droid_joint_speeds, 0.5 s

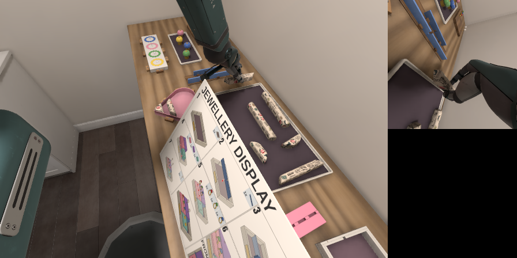R joints 54 75 76 -19 -50, 461 -575 944, -16 -55 -82, 96 -28 0, 8, tips 15 31 124, 15 65 125, 7 44 63. Torso joints 874. Base. Camera -63 -268 1396, 58 -13 -80, -25 -97 -2

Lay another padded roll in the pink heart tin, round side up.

[0.01, 0.16, -0.64, 0.47, 0.00, 1.00, 0.000, 0.000, 0.000, 0.000, 0.000, 0.000, 0.000, 0.000, 0.000, 0.000, 0.000, 0.000, 0.000]
